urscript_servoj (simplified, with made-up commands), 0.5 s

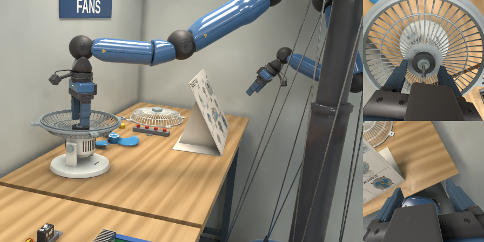R joints -14 -35 143 0 -75 -1, 335 -150 1026, 54 14 -83, 25 -97 0, 94. L joints 66 51 42 0 -92 -167, 339 785 1015, 0 1 -100, -98 21 0, 66. Torso joints 799. Base. Camera -727 1434 1376, 67 -69 -27, -70 -71 8
right: servoj([-0.2442, -0.6039, 2.5033, 0.0055, -1.3018, -0.0088])
right: rq_move(0)
left: servoj([1.1436, 0.8862, 0.7280, -0.0008, -1.6070, -2.9228])
left: rq_move(75)
set_torso([0.799])
set_base([0.000, 0.000, 0.0000])

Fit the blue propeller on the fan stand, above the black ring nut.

right: servoj([-0.2456, -0.6024, 2.5027, 0.0047, -1.3031, -0.0075])
left: servoj([1.0695, 0.9118, 0.8647, -0.0323, -1.7803, -2.2954])
left: rq_move(89)
set_base([0.000, 0.000, -0.0001])
